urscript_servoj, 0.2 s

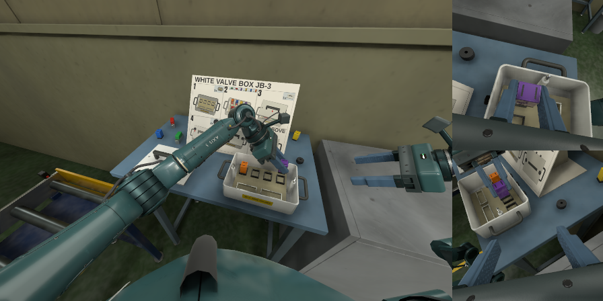R joints 74 119 -81 125 -45 47 -60, 332 -387 144, 54 54 -64, 71 -70 1, 79. L joints 63 -12 -56 64 -98 81 -51, 415 -231 92, -30 -65 -70, -91 41 0, 27. Torso joints 406. Base. Head -7 41. Camera 113 -10 441, 75 -9 -66, -12 -99 0
servoj([1.2886, 2.0829, -1.4122, 2.1753, -0.7799, 0.8181, -1.0404]) # right
rq_move(71) # right
servoj([1.0968, -0.2136, -0.9782, 1.1176, -1.7060, 1.4057, -0.8897]) # left
rq_move(192) # left
set_torso([0.406])
set_base([0.000, 0.000, 0.0000])
set_head([-0.1205, 0.7204])

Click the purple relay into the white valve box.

servoj([1.0929, -0.2258, -0.9844, 1.0931, -1.7101, 1.3943, -0.9042]) # left
rq_move(215) # left
set_head([-0.1232, 0.7201])
